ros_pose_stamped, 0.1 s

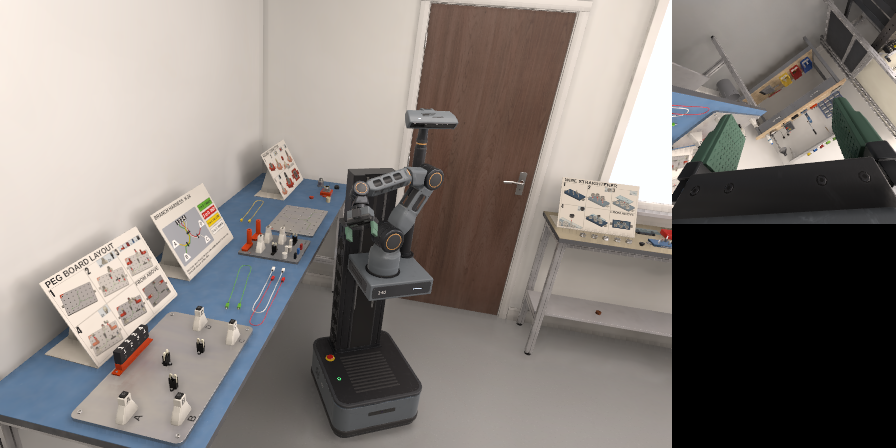R 222 -189 259, 74 -16 -65, 53 73 42, 94. Base. Camera 1651 -796 987, -86 30 -41, 30 95 7
pose: {position: {x: 0.2225, y: -0.1892, z: 0.2593}, orientation: {x: 0.357, y: 0.836, z: 0.078, w: 0.409}}
gripper: {position: 0.0940}
base: {forward: 0.0000, left: 0.0000, turn_left: 0.000}

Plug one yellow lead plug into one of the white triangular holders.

pose: {position: {x: 0.2214, y: -0.1892, z: 0.2596}, orientation: {x: 0.357, y: 0.836, z: 0.078, w: 0.409}}
base: {forward: -0.0143, left: -0.0003, turn_left: 0.051}
